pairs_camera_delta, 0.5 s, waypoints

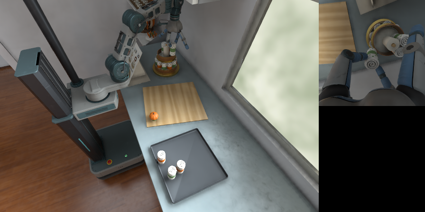R 97 -442 1109, 1 63 78, 66 -59 47, 39, tips 0 -29 157, 121 0 141, 0 29 157, -118 0 143. Base. Camera 1683, -2 -63 -78

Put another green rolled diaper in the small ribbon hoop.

position x=+10 y=-45 z=+31 rotation rx=+0.2 ry=-1.6 rz=-2.8 grip=-2 thumb thumb_x=+0 thumb_y=+1 thumb_z=+0 index index_x=+0 index_y=+0 index_z=-1 middle middle_x=+0 middle_y=-3 middle_z=-1 ring ring_x=+0 ring_y=+0 ring_z=+0 | base forward=+0 left=+0 turn_left=+0.0
